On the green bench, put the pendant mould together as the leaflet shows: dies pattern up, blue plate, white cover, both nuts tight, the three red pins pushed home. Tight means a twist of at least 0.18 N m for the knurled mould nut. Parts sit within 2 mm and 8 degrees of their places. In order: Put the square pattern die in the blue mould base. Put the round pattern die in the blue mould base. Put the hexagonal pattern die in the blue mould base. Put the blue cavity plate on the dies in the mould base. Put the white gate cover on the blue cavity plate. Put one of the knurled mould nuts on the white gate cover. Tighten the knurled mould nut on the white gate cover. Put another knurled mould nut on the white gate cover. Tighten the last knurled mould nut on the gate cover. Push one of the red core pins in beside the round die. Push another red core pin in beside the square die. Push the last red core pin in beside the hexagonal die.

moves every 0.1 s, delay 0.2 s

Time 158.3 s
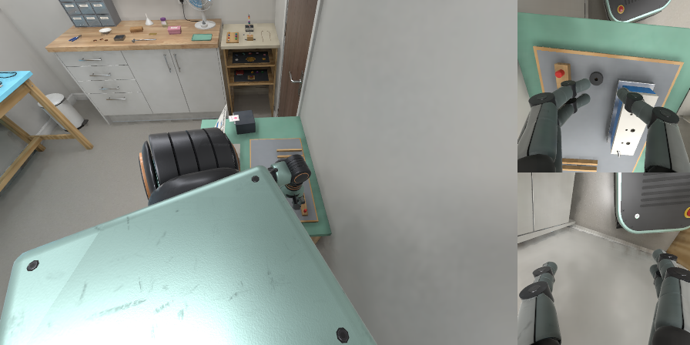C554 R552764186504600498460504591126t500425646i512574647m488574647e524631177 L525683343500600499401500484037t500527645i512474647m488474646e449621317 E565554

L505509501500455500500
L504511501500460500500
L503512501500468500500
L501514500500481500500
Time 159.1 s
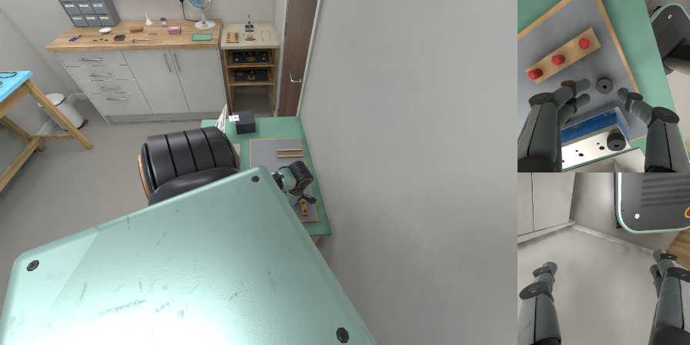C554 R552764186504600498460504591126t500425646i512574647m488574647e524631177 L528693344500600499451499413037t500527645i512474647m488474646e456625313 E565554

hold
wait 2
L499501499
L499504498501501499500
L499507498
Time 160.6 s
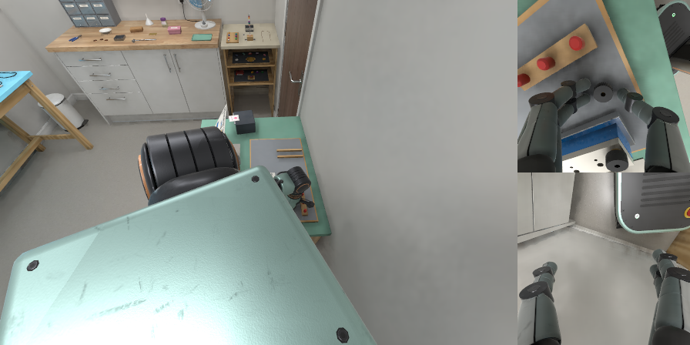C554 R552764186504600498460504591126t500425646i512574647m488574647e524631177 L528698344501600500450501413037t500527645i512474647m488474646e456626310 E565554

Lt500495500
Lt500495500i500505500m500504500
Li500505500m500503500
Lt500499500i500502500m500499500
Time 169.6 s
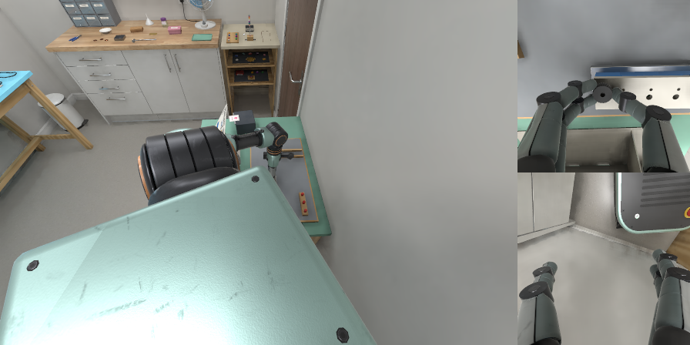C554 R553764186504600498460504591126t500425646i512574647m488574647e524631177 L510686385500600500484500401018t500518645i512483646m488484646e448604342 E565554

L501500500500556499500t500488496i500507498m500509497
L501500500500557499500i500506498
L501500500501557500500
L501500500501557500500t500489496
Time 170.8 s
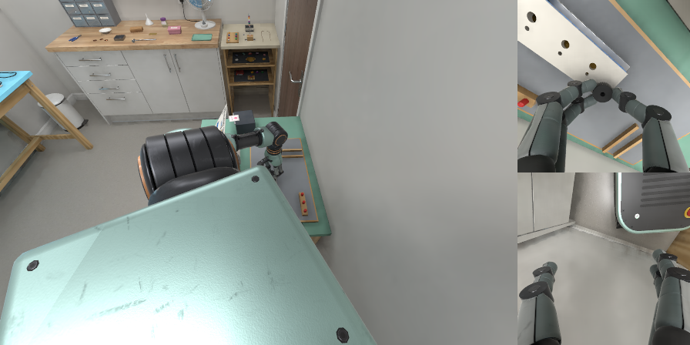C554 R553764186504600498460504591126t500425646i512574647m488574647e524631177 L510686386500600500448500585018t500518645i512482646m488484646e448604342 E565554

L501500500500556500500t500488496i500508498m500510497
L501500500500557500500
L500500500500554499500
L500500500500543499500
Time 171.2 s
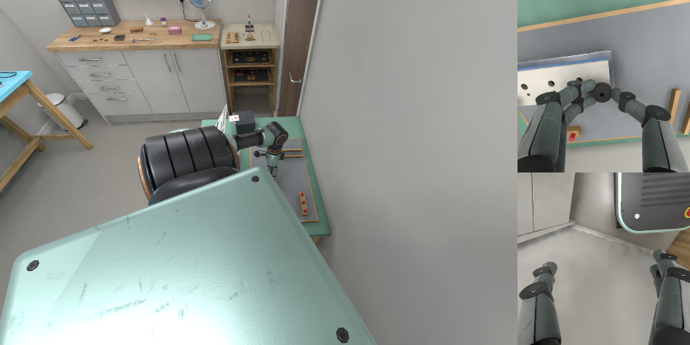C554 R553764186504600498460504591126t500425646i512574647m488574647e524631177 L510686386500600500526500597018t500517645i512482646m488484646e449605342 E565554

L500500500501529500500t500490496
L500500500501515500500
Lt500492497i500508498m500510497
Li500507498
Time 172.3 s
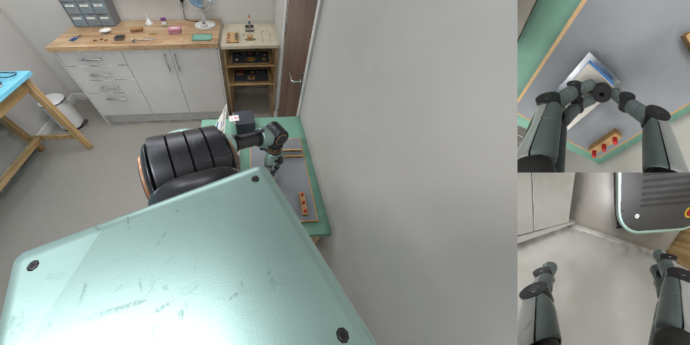C554 R553764186504600498460504591126t500425646i512574647m488574647e524631177 L511686385500600499574500567018t500517645i512481646m488483646e448604342 E565554

L499501501500485500500t500501500i500499500m500499500
L499501501500472500500t500502500i500498500m500498500
L498501501500457500500t500503500i500497500m500498500
L498500500500447500500
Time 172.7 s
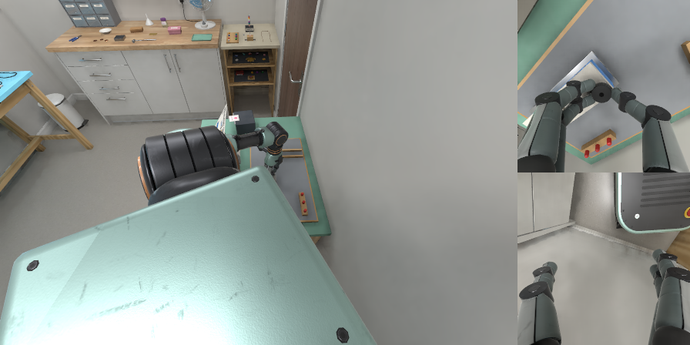C554 R552764186504600498460504591126t500425646i512574647m488574647e524631177 L510686386500600500563500578020t500518645i512480646m488481646e448605342 E565554

L498499499500441500500
L499499499501442500500i500501500
L499499498501442500500
L499499498500442500500
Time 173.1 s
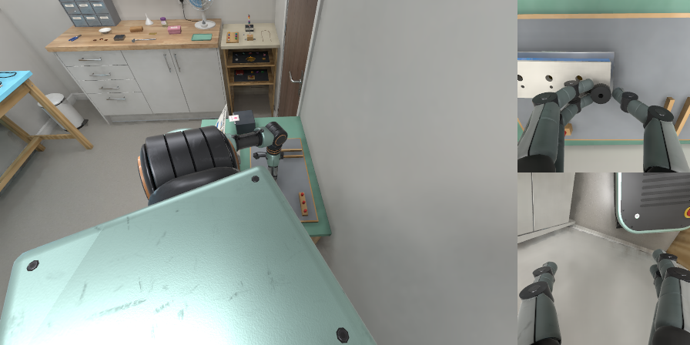C554 R553763185504600498460504591126t500425646i512574647m488574647e524631177 L510686386500600500493500600025t500521645i512478646m488479647e448604341 E565554

L499499498500442500500
L499499498500441500500
L499499498500441500500
L499499498500442500500
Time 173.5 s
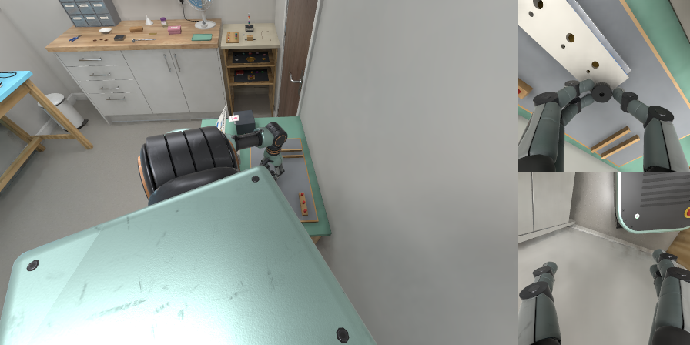C554 R553764185504600498460504591126t500425646i512574647m488574647e524631177 L510686386500600500421500561025t500521645i512479646m488480646e448604341 E565554

L500499498500442500500
L500499498500442500500
L500499498500441500500
L501499498500441499500
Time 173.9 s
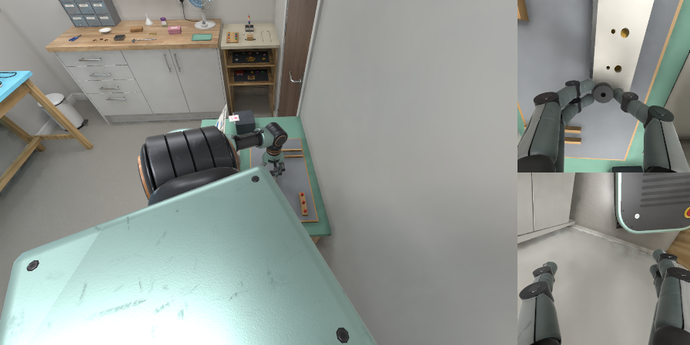C554 R553764185504600498460504591126t500425646i512574647m488574647e524631177 L510686385500600500402500482025t500521645i512480646m488480646e448604341 E565554

L501499498500443499500
L501499498500442500500
L501499499500442500500
L501499500501441500500
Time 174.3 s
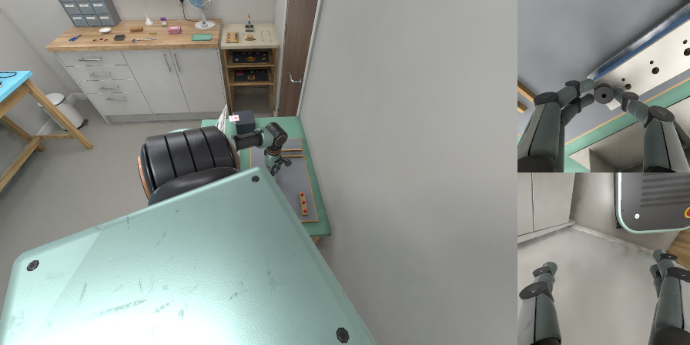C554 R553764185504600498460504591126t500425646i512574647m488574647e524631177 L510686385500600500448500415025t500522645i512480646m488480646e448604341 E565554

L500499500501441500500
L500499499500441500500
L500499500500442500500
L500499500500441500500
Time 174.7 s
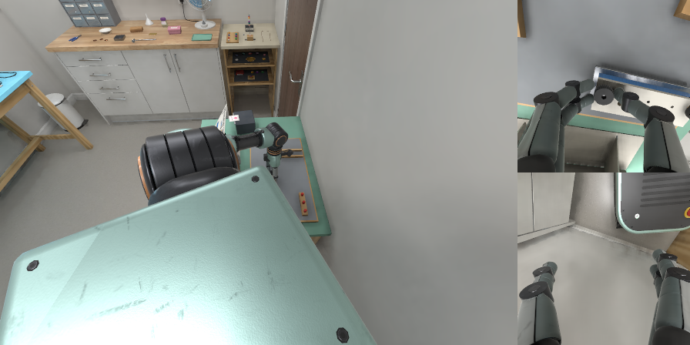C554 R553764186504600498460504591126t500425646i512574647m488574647e524631177 L510686385500600500529500404025t500522645i512480646m488480646e448605341 E565554

L500499499500442500500
L500499499500442500500
L500499500500442500500
L499499500500444500500
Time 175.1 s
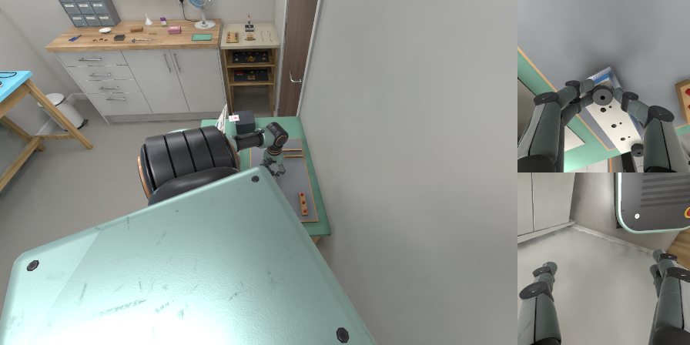C554 R552764185504600498460504591126t500425646i512574647m488574647e524631177 L510686385500600500591500458025t500521645i512480646m488480646e448605341 E565554

L499499499501456500500
L500499499501471500500
L500499499500485500500
L500499499
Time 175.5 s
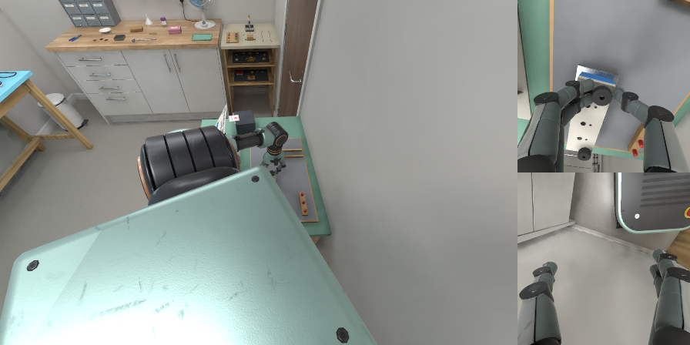C554 R553764185504600498460504591126t500425646i512574647m488574647e524631177 L510686386500600500596500526025t500521645i512480646m488479646e449605341 E565554

hold
hold
hold
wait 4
L501499499501502499500t500494498i500505499m500505499
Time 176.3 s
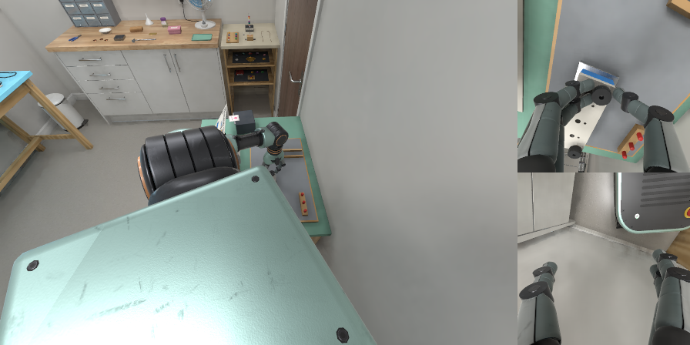C554 R553764185504600498460504591126t500425646i512574647m488574647e524631177 L510686386500600500594501535025t500521645i512480646m488479647e449605341 E565554

L501498498501509499500t500485494i500512496m500512496
L500498498500518500500t500477490i500518493m500519493
L500498498500535500500t500482492i500515495m500517494
L500498497500550500500t500484494i500513496
L500498497501557500500i500512496m500515495
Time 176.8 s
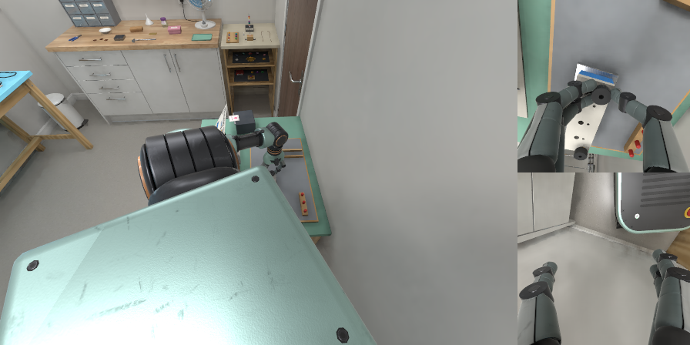C554 R553763185504600498460504591126t500425646i512574647m488574647e524631177 L511686385500600500598500522018t500516644i512483645m488481646e448605341 E565554

L499498498501558500500t500485494i500511496
L499498498500561500500t500486494i500510496m500513495
L499498498500560500500t500487495i500509497m500512496
L499498499500561500500t500488495i500508497
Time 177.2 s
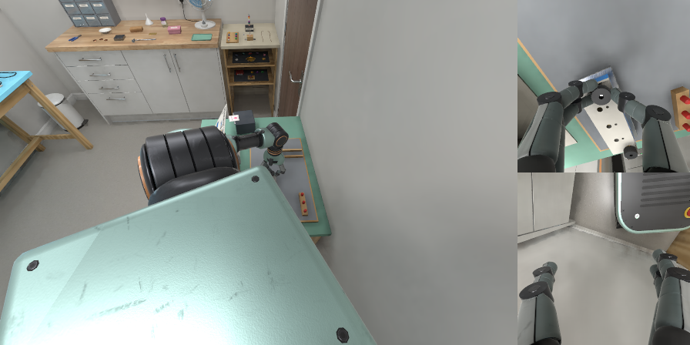C554 R552764185504600498460504591126t500425646i512574647m488574647e524631177 L511686385500600501586500448017t500516644i512484646m488481646e448605341 E565554

L498498499501560500500t500489496m500511497
L498498499501560500500t500489496i500507498m500510497
L499498500501559500500t500490496
L499499500500559500500i500506498m500509497
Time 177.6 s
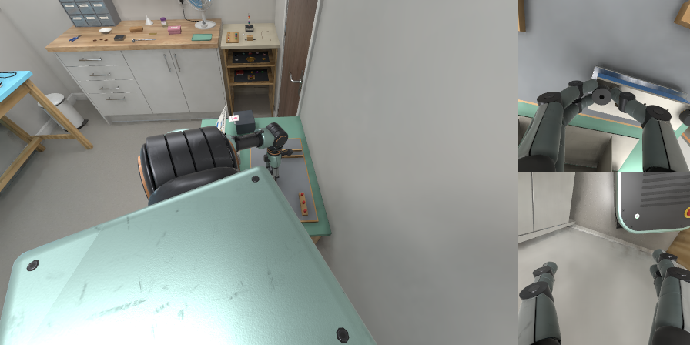C554 R553764186504600498460504591126t500425646i512574647m488574647e524631177 L510686384501600500515500401018t500517644i512484646m488481646e447604341 E565554

L499499501501560500500t500490496
L499499501501560500500t500491496i500505498m500508497
L499499501501560500500
L500499502501560500500
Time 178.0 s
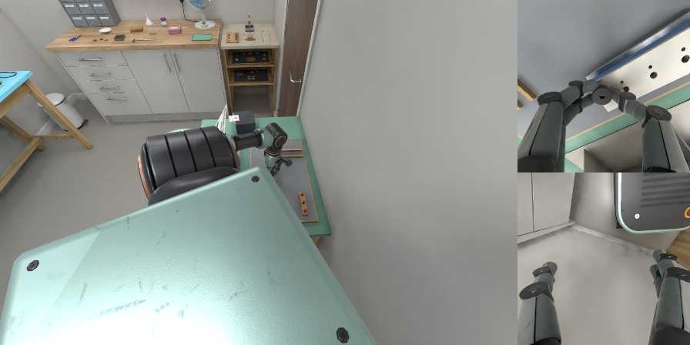C554 R553764186504600498460504591126t500425646i512574647m488574647e524631177 L510686384501600500436500423018t500518645i512484646m488481646e447604341 E565554

L500498502501559500500t500489496
L500498502501559500500t500488496i500506498
L501499502501559500500t500487495m500509497
L502498502501560500500i500507497
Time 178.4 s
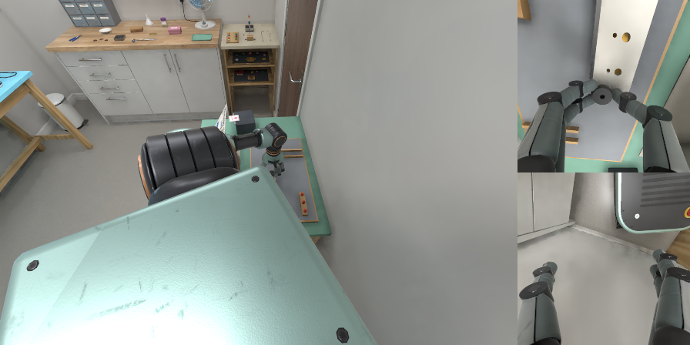C554 R553764186504600498460504591126t500425646i512574647m488574647e524631177 L510686385500600500400500499018t500518644i512484646m488482646e447604341 E565554

L502498501500561500500
L502499501500561500500t500488496
L503499501501559500500
L503499500501560500500
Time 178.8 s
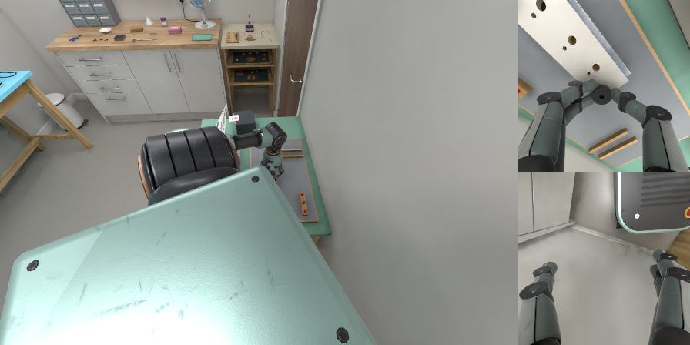C554 R553764186504600498460504591126t500425646i512574647m488574647e524631177 L509686385500600500434500575018t500517644i512484646m488481646e447604341 E565554

L503499499501561500500
L503499499500560500500t500490496i500507498
L503499499500556500500m500509497
L502499498500545500500t500491496
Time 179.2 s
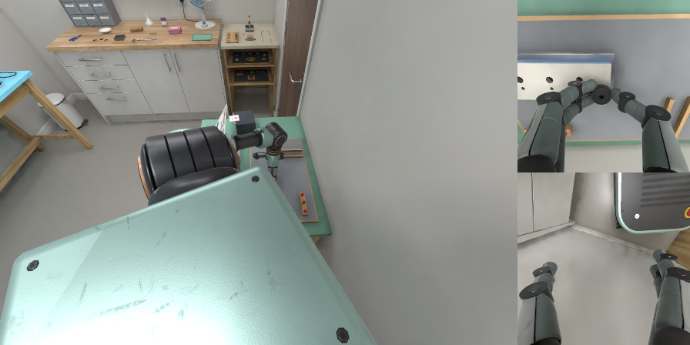C554 R553764186504600498460504591126t500425646i512574647m488574647e524631177 L510686386500600501515499599018t500517644i512483646m488481646e448604341 E565554

L501499498500529500500i500507498
L501499498500516500500
hold
hold
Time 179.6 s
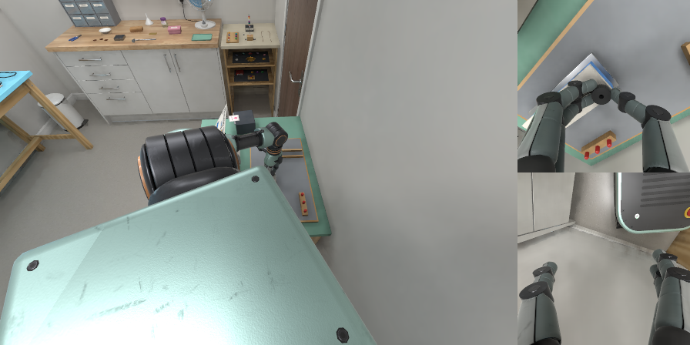C554 R553764185504600498460504591126t500425646i512574647m488574647e524631177 L510686386500600500571500571018t500517644i512483646m488481646e448605341 E565554

hold
L501498498500498499500t500495498i500504499m500505499
L501498498500496499500t500499500i500500501m500501500
L501498498500485500500t500501500i500498500m500499500
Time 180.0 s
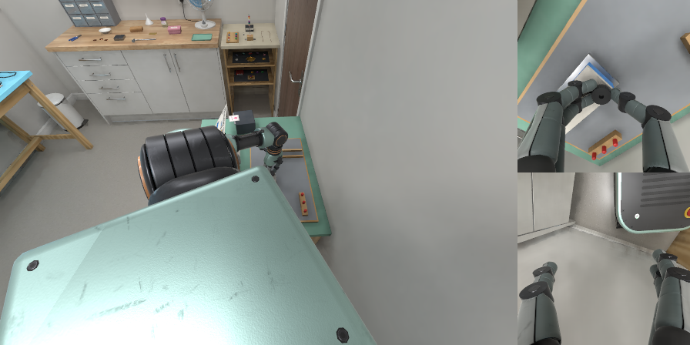C554 R553763185504600498460504591126t500425646i512574647m488574647e524631177 L510686386500600500574500567018t500517644i512483646m488481646e448605341 E565554

L500498497500471500500t500502500m500498500
L500498497500457500500
L500498498500447500500
L499498498500442500500m500501500
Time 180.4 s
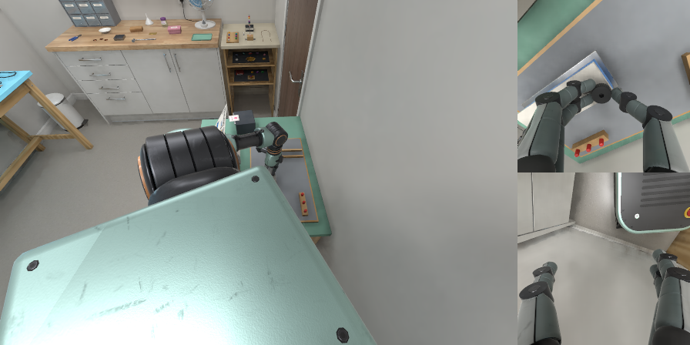C554 R553763185504600498460504591126t500425646i512574647m488574647e524631177 L510686385501600500552500585023t500519645i512480646m488479647e448604341 E565554

L498499498500441500500
L498499498500441500500
L498499498500442500500
L499498497500442500500t500498499
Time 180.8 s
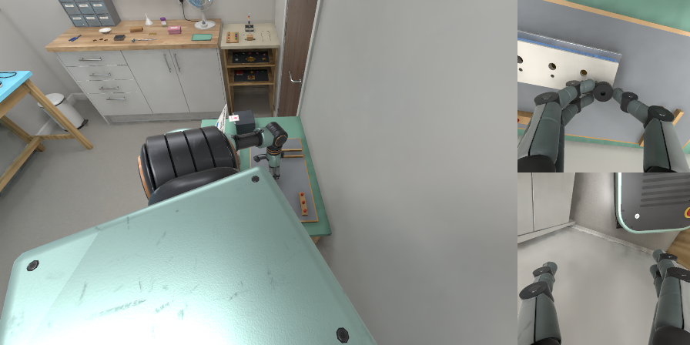C554 R552764185504600498460504591126t500425646i512574647m488574647e524631177 L510686385500600500472500596024t500520645i512480646m488479647e447604341 E565554

L499498497499441499500
L500499497499441499500t500497499
L500499497500442500500
L501498498500443500500t500497499
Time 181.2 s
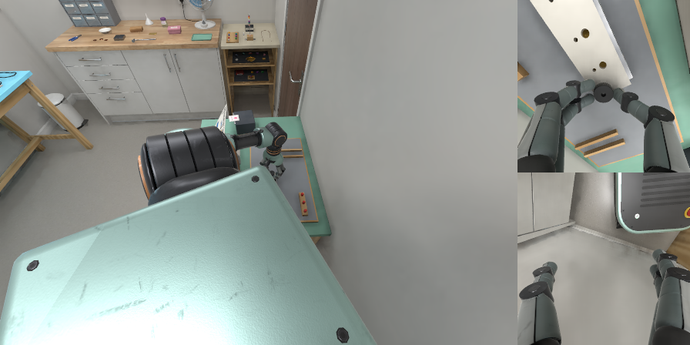C554 R553763185504600498460504591126t500425646i512574647m488574647e524631177 L510686385501600500410501543024t500520644i512480646m488480647e447604341 E565554

L501498498500442500500
L501498498500441500500t500496499
L501499497500442500500
L501499498500442499500
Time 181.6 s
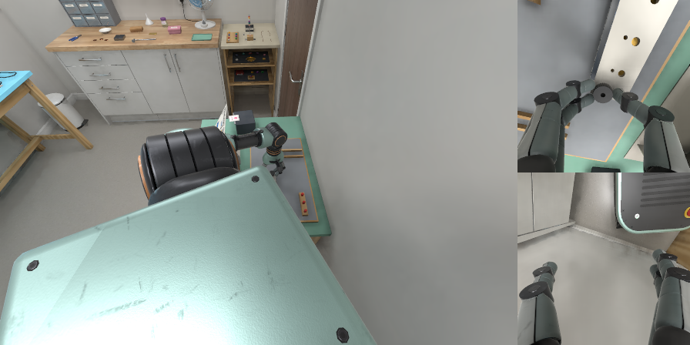C554 R553763185504600498460504591126t500425646i512574647m488574647e524631177 L510686385500600500408500462023t500520644i512480646m488480647e447604341 E565554

L502498499500442499500
L501498500500442500500
L501499500500441500500
L501499500500441500500
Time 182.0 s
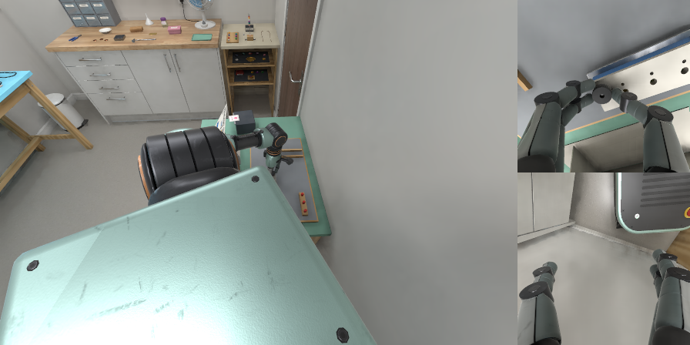C554 R553764186504600498460504591126t500425646i512574647m488574647e524631177 L510686384501600500466500406022t500519644i512480646m488479647e447604341 E565554

L501499500500440500500
L500499500500442500500
L500499499500441500500
L499498499500441499500m500501499
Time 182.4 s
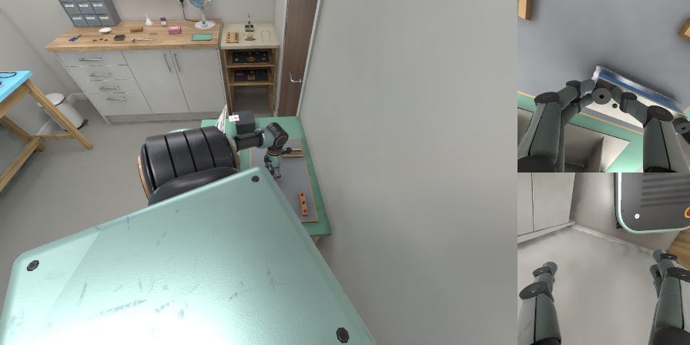C554 R552764186504600498460504591126t500425646i512574647m488574647e524631177 L511686385500600500548500413022t500518644i512480646m488479647e448605341 E565554

L499498500500441499500
L499499500499442500500t500499500m500502499
L499499499499444500500
L499499499500456500500
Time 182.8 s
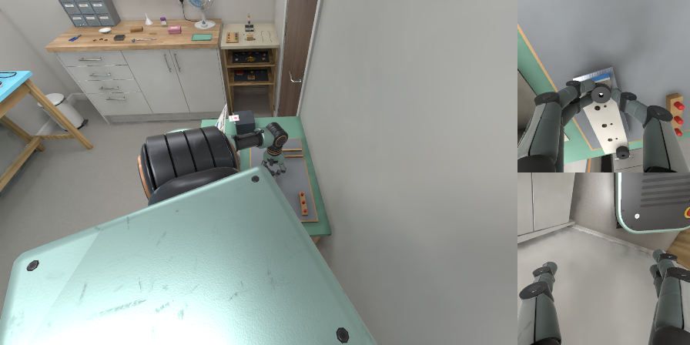C554 R553764185504600498460504591126t500425646i512574647m488574647e524631177 L511686385501600500598499478021t500518644i512480646m488479646e447604341 E565554

L499499499500471500500t500500499
L499499499500485500500
hold
L500499498500499500500t500499500
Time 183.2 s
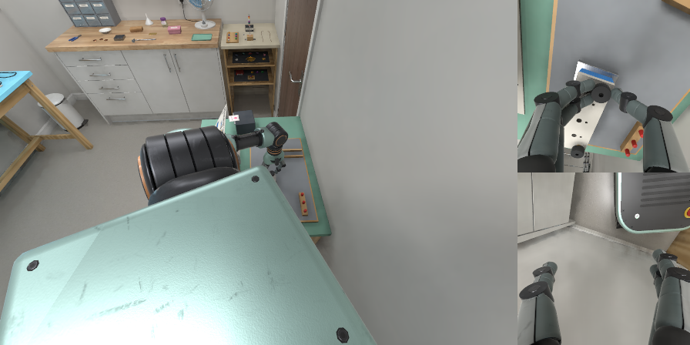C554 R552764185504600498460504591126t500425646i512574647m488574647e524631177 L511686385501600500594499533022t500518644i512480646m488479646e448604341 E565554

Lt500500501
hold
Lt500504501i500499500m500503500
L499498499t500498500i500503500
L499498499500502500500t500491497i500508498m500507498
L499498499501509500500t500484494i500513496m500511496
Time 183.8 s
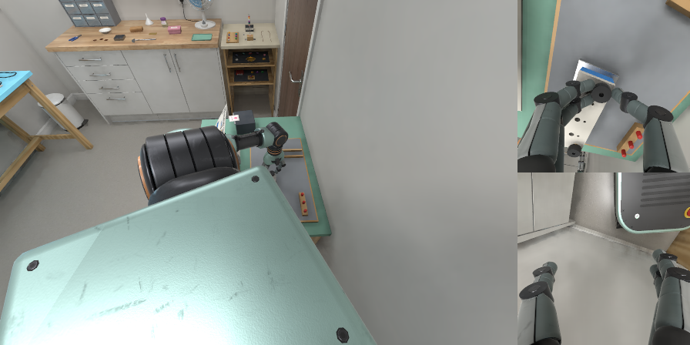C554 R553764185504600498460504591126t500425646i512574647m488574647e524631177 L511686385501600500594499535023t500520645i512480646m488480646e448604341 E565554

L500499499501518500500t500489496i500509497m500509497
L499498498500535501500t500489496i500509497
L499498498500550501500m500509497
L499499498500558500500t500488496i500510497m500510497
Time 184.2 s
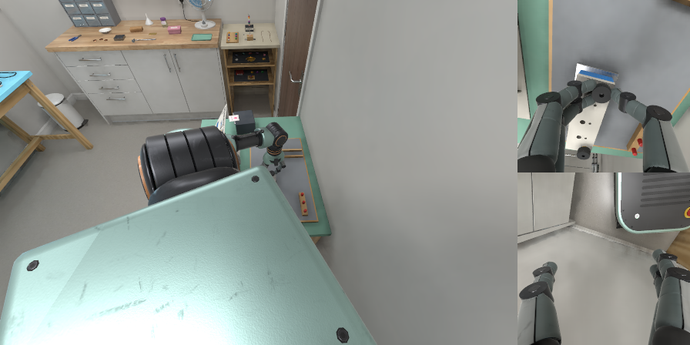C554 R553764185504600498460504591126t500425646i512574647m488574647e524631177 L510686385500600500599500517018t500517644i512482646m488482646e448604341 E565554

L499498498500560500500
L499498498500560500500
L499499499500559500500t500486494i500511496m500510496
L499499499500559500500m500511496
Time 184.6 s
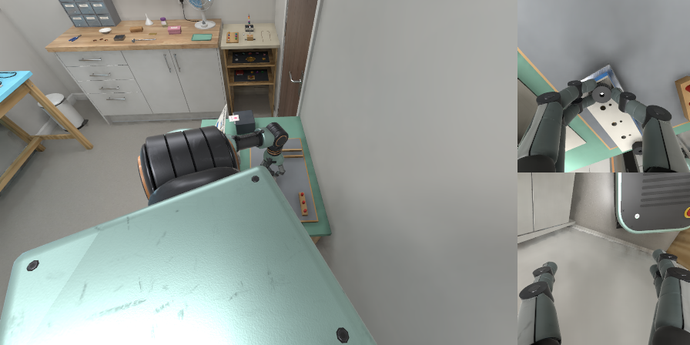C554 R552764185504600498460504591126t500425646i512574647m488574647e524631177 L510686385500600500579500438018t500518645i512483646m488482646e448604341 E565554

L499499499500561500500t500487495m500510497
L499498499500560500500t500488495i500510497m500509497
L499498499500560499500t500488496i500509497
L499499499500559499500
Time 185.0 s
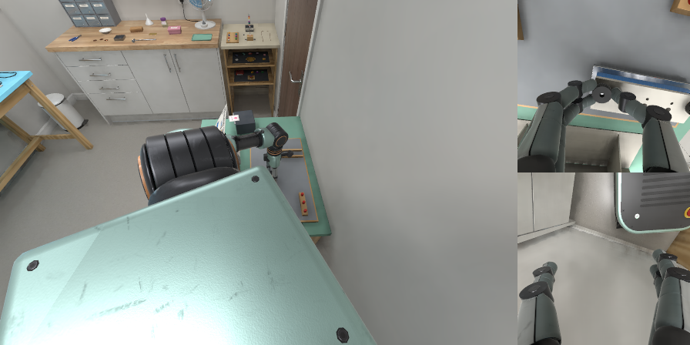C554 R553764186504600498460504591126t500425646i512574647m488574647e524631177 L510686384499600500504500400018t500517644i512483646m488482646e448605341 E565554

L499499499500560500500t500489496
L499499499500560500500m500508498
L500499500500560500500i500508497
L500499500500560500500t500490497
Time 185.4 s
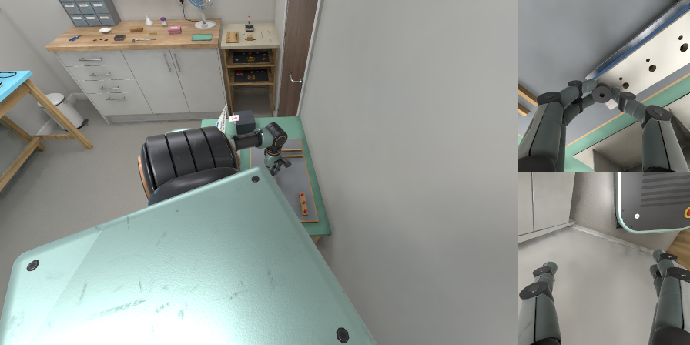C554 R553764185504600498460504591126t500425646i512574647m488574647e524631177 L510686384500600500428500431018t500518645i512483646m488482646e447604341 E565554

L500499499501561500500i500508498m500507498
L500499499501560500500i500507498
L500499500500560500500t500491497m500506498
L500499500500560500500i500506498
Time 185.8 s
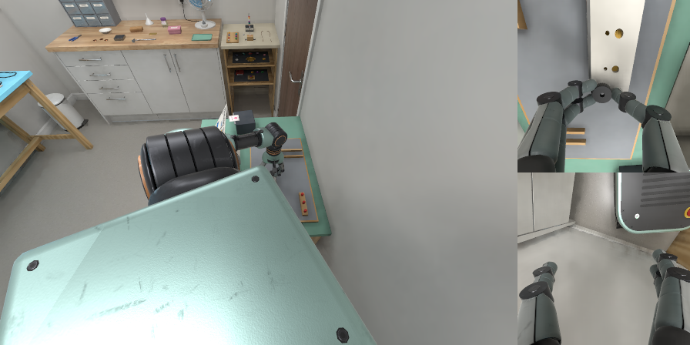C554 R553764185504600498460504591126t500425646i512574647m488574647e524631177 L509686385500600501401500510018t500518645i512483646m488482646e447604341 E565554

L500499499500560500500t500492497m500505498
L500499499500559500500t500493497
L501499499500560500500i500505498
L501499499500561500500
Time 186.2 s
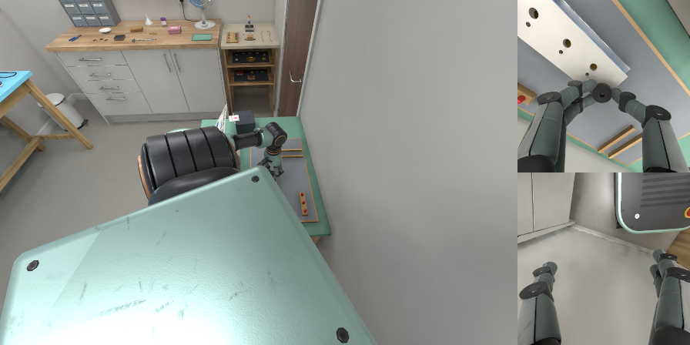C554 R553764185504600498460504591126t500425646i512574647m488574647e524631177 L510686385500600500443500582019t500518645i512483646m488482646e447604341 E565554

L500499499500560500500t500492497i500506498
L500499498500560500500t500490496i500508497m500506498
L500499498501558500500t500489496m500507498
L500499498501545500500
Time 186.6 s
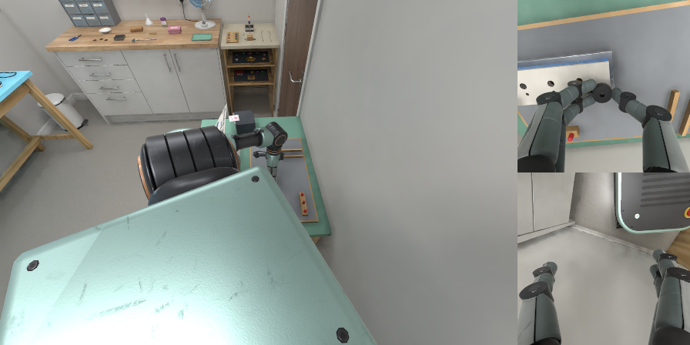C554 R553764185504600498460504591126t500425646i512574647m488574647e524631177 L510686385500600500525500597019t500518645i512482646m488482646e448604341 E565554

L500499498500530500500i500509497
L500499499500516500500m500508497
Lm500508498
hold
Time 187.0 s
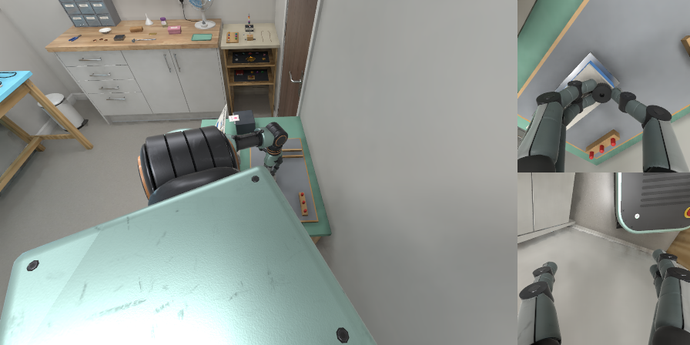C554 R553764185504600498460504591126t500425646i512574647m488574647e524631177 L510686385500600500574500568018t500518645i512482646m488482646e448604341 E565554

hold
L499499499500499500500t500495498i500504499m500504499
L499498499500496500500t500501500i500501500m500500499
L499498499500485500500t500502500i500498500m500498500
L499498499500471500500i500498500
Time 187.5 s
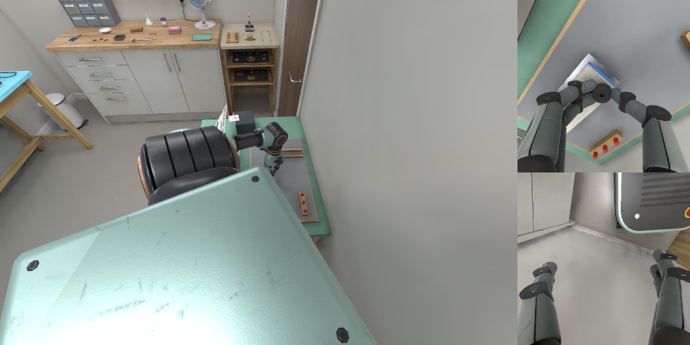C554 R553764185504600498460504591126t500425646i512574647m488574647e524631177 L510686385500600500575500566019t500518645i512482646m488482646e448604341 E565554

L499498499500458500500t500501500m500499500
L499498499500448500500
L498499498500442501500
L499499498500441500500
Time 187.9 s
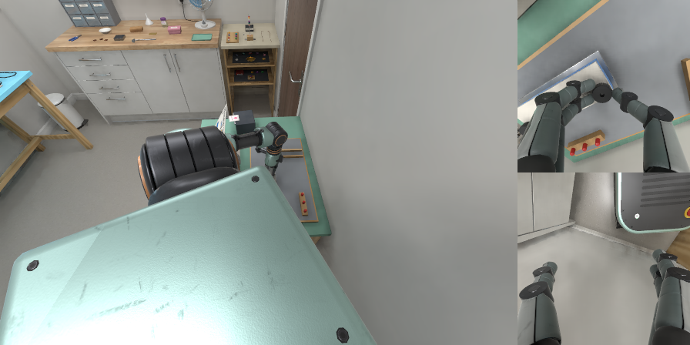C554 R553763185504600498460504591126t500425646i512574647m488574647e524631177 L510686385500600500545500589023t500520645i512480646m488480646e448604341 E565554

L499499498500442500500
L499499498500441500500
L499499498500441500500
L499499498500442500500
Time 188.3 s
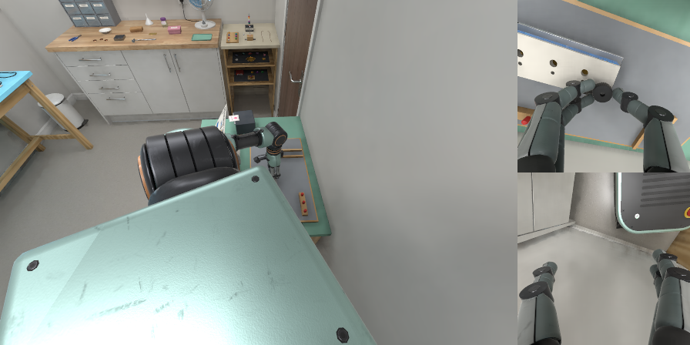C554 R552764185504600498460504591126t500425646i512574647m488574647e524631177 L510686385500600500464500593024t500520645i512480646m488480646e447604341 E565554

L499498498500442500500
L500498498500442500500
L500498498500441500500
L500499498500441500500
